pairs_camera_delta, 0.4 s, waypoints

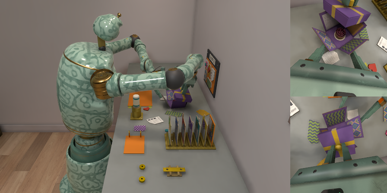R 225 -32 1333, -19 75 64, -6 -66 75, 21. L 123 -19 1430, 54 84 -1, -61 38 -70, 80. Base. Camera 713, -1 -88 -47

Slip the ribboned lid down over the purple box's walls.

R: position x=-16 y=-9 z=+8 rotation rx=-0.3 ry=-0.2 rz=+0.3 grip=-7 | L: position x=+8 y=+2 z=-6 rotation rx=-0.1 ry=+0.2 rz=+0.3 | base forward=+0 left=+0 turn_left=+0.0
